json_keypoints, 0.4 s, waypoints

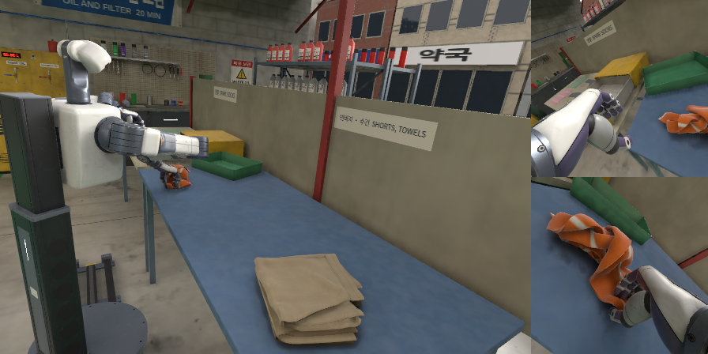R 510 58 17, 10 -3 -99, 94 -34 11, 26, tips 15 24 124, 21 65 125, 4 65 125, -13 65 122, -28 65 109. L 529 321 262, 31 -18 -93, -93 -25 -26, 50, tips 15 -14 124, 21 -79 125, 4 -79 126, -13 -80 121, -28 -82 109. Base. Camera -559 -1101 580, 83 46 -30, 51 -86 8
{"right": {"points": [498.0, 62.2, 136.8, 488.5, 66.0, 15.1, 531.5, 50.5, 19.9], "thumb": [15.0, 24.0, 124.4], "index": [21.2, 64.9, 125.1], "middle": [3.9, 65.1, 125.0], "ring": [-12.5, 64.7, 121.7], "little": [-27.5, 65.4, 109.2]}, "left": {"points": [492.5, 343.3, 374.3, 496.5, 312.7, 253.2, 561.8, 329.8, 271.2], "thumb": [15.1, -14.4, 124.4], "index": [20.6, -79.2, 125.3], "middle": [3.6, -79.3, 125.7], "ring": [-12.8, -79.9, 121.1], "little": [-27.6, -82.1, 108.8]}, "base": [0.0, 0.0, 0.000]}

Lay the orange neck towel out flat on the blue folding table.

{"right": {"points": [504.6, 59.0, 135.1, 501.5, 60.7, 14.1, 531.7, 49.9, 17.5], "thumb": [15.1, 31.9, 124.5], "index": [21.2, 58.3, 125.1], "middle": [4.0, 58.1, 125.7], "ring": [-12.5, 56.6, 121.7], "little": [-27.5, 57.1, 109.2]}, "left": {"points": [492.3, 342.3, 373.3, 496.4, 311.6, 252.3, 561.4, 328.7, 270.1], "thumb": [15.3, -14.7, 124.4], "index": [20.6, -79.4, 126.0], "middle": [3.6, -79.3, 125.6], "ring": [-12.8, -80.1, 121.2], "little": [-27.5, -82.2, 108.7]}, "base": [-0.2, -0.1, 0.000]}
